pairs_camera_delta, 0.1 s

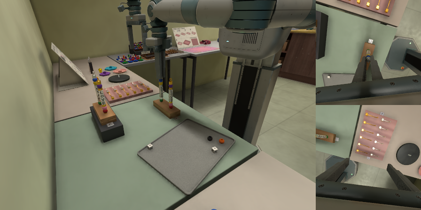R -112 -327 922, 4 88 47, -62 -35 70, 128. L 13 -136 744, 4 88 47, 58 -41 71, 14. Base. Camera 400, -4 -88 -47

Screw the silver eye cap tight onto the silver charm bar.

R: position x=+0 y=+0 z=+0 rotation rx=-0.1 ry=+0.0 rz=+0.0 | L: rotation rx=+0.1 ry=+3.3 rz=+1.7 grip=-6 | base forward=+0 left=+0 turn_left=+0.0
